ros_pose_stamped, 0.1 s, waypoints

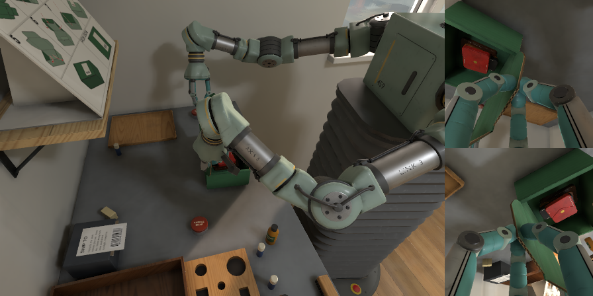R 649 -221 184, -2 36 -93, -64 71 29, 0, tips 0 -7 145, 8 5 146, -6 2 146. L 604 91 185, 9 -35 -93, 41 86 -29, 0, tips 0 5 146, 10 -6 146, -6 -4 147. Base. Camera 589 594 696, -3 -74 -67, -100 3 2
right_pose: {position: {x: 0.6492, y: -0.2214, z: 0.1842}, orientation: {x: -0.336, y: 0.924, z: 0.176, w: 0.053}}
right_gripper: {position: 0.0000}
right_thumb: {thumb_x: 0.0000, thumb_y: -0.0073, thumb_z: 0.1453}
right_index: {index_x: 0.0082, index_y: 0.0055, index_z: 0.1462}
right_middle: {middle_x: -0.0059, middle_y: 0.0024, middle_z: 0.1455}
left_pose: {position: {x: 0.6036, y: 0.0910, z: 0.1850}, orientation: {x: 0.201, y: 0.962, z: -0.166, w: 0.081}}
left_gripper: {position: 0.0000}
left_thumb: {thumb_x: 0.0000, thumb_y: 0.0051, thumb_z: 0.1464}
left_index: {index_x: 0.0097, index_y: -0.0060, index_z: 0.1462}
left_middle: {middle_x: -0.0062, middle_y: -0.0043, middle_z: 0.1465}
base: {forward: 0.0000, left: 0.0000, turn_left: 0.000}

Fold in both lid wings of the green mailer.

right_pose: {position: {x: 0.6152, y: -0.2173, z: 0.1828}, orientation: {x: -0.102, y: 0.974, z: 0.174, w: 0.102}}
right_gripper: {position: 0.0038}
right_thumb: {thumb_x: 0.0000, thumb_y: 0.0054, thumb_z: 0.1375}
right_index: {index_x: -0.0109, index_y: -0.0059, index_z: 0.1331}
right_middle: {middle_x: 0.0115, middle_y: -0.0068, middle_z: 0.1330}
left_pose: {position: {x: 0.5720, y: 0.0762, z: 0.1841}, orientation: {x: -0.043, y: 0.979, z: -0.151, w: 0.130}}
left_thumb: {thumb_x: 0.0000, thumb_y: -0.0063, thumb_z: 0.1400}
left_index: {index_x: -0.0039, index_y: 0.0023, index_z: 0.1376}
left_middle: {middle_x: 0.0077, middle_y: 0.0042, middle_z: 0.1370}
